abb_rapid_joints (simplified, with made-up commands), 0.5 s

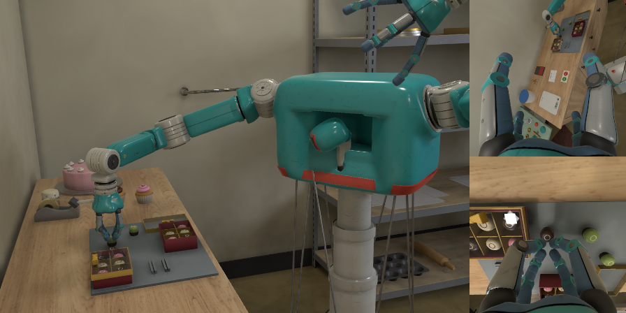R joints 47 58 -42 65 -108 87 2, 519 -485 75, -1 -1 -100, -99 -15 1, 12, tips 0 -13 123, 13 0 123, 0 13 123, -13 0 123. L joints 84 63 -22 73 -62 96 -118, 497 255 579, 21 -79 -58, -97 -26 1, 126, tips 0 73 123, 73 0 123, 0 -73 123, -73 0 123. Torso joints 486. Base. Camera 1335 607 601, -76 -60 -23, -61 79 -3
T_ROB_R: MoveAbsJ [47.0,58.1,-41.9,64.9,-108.3,87.0,1.6], v10, fine, tool0;
T_ROB_R: g_MoveTo 12.2;
T_ROB_R: Set_thumb [0.0,-12.9,123.3];
T_ROB_R: Set_index [12.7,0.0,123.2];
T_ROB_R: Set_middle [0.0,12.8,123.3];
T_ROB_R: Set_ring [-12.7,0.0,123.4];
T_ROB_L: MoveAbsJ [83.8,62.5,-21.9,72.9,-61.8,96.2,-117.8], v10, fine, tool0;
T_ROB_L: g_MoveTo 126.1;
T_ROB_L: Set_thumb [0.0,72.7,123.1];
T_ROB_L: Set_index [72.8,0.0,123.1];
T_ROB_L: Set_middle [0.0,-72.8,123.1];
T_ROB_L: Set_ring [-72.8,0.0,123.1];
Set_torso [485.7];
Set_base [0.0,0.0,0.0];

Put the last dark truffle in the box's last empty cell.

T_ROB_R: MoveAbsJ [46.5,57.0,-42.5,63.4,-108.9,85.4,1.0], v30, fine, tool0;
T_ROB_R: g_MoveTo 11.8;
T_ROB_R: Set_thumb [0.0,-13.1,123.6];
T_ROB_R: Set_index [13.0,0.0,123.4];
T_ROB_R: Set_middle [0.0,12.6,123.3];
T_ROB_R: Set_ring [-13.0,0.0,123.5];
T_ROB_L: MoveAbsJ [83.8,62.5,-21.9,72.8,-61.9,96.3,-117.8], v10, fine, tool0;
